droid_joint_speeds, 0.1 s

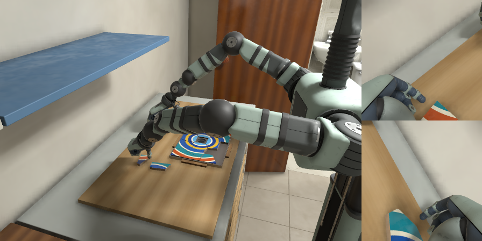R joints 121 22 8 80 3 -5 -27, 640 -296 44, 0 0 -100, 100 9 0, 40, tips 13 4 105, 13 75 105, 6 36 62, -9 34 55. L joints 103 1 48 61 20 -7 -21, 644 -58 44, -9 -33 -94, -97 26 0, 28, tips 12 -11 104, 13 -67 105, 5 -37 62, -8 -34 55. Torso joints 720. Base. Camera 370 782 639, 13 -88 -46, -99 -15 0

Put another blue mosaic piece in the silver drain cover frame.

[0.00, -0.01, 0.01, 0.01, 0.01, 0.01, 0.01, 0.51, 0.000, 0.000, 0.000, 0.000, 0.000, 0.000, 0.000, 0.000, 0.000, 0.000, 0.000, 0.000, 0.01, 0.02, 0.00, 0.02, -0.01, 0.01, 0.00, 0.65, 0.000, 0.000, 0.000, 0.000, 0.000, 0.000, 0.000, 0.000, 0.000, 0.000, 0.000, 0.000, 0.000, 0.000, 0.000, 0.00]
